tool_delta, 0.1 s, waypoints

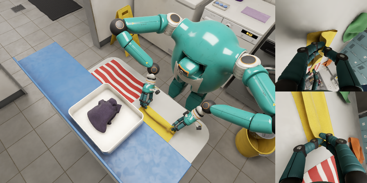R 69 938 513, -17 76 -63, -72 -53 -44, 0, tips 0 -4 144, 12 2 146, -12 3 147. L 231 936 367, -62 76 -20, -41 -54 -74, 0, tips 0 5 146, 12 1 146, -12 -5 147. Base. Camera 1809, 2 83 55, 100 -2 0

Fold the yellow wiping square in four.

R494490508497500500500t500528481i500476485m500476486 L503486510498499501500t500468477i500523486m500527484 B500500500
